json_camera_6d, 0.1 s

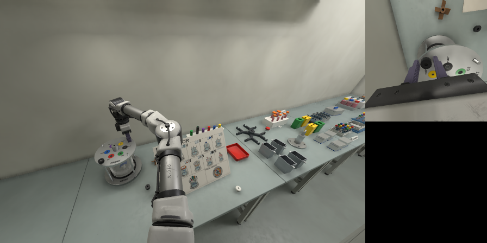R -330 101 744, 0 83 55, 50 48 -72, 35. Base. Camera 699, 0 -83 -56
{"arm": {"position": [-0.330, 0.101, 0.744], "rotation": [0.863, -0.280, 0.419, 0.504, 0.478, -0.719], "gripper": 0.035}, "base": [0.000, 0.000, 0.000]}

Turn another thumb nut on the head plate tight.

{"arm": {"position": [-0.329, 0.101, 0.744], "rotation": [0.518, -0.471, 0.714, 0.855, 0.290, -0.429], "gripper": 0.035}, "base": [0.000, 0.000, 0.000]}
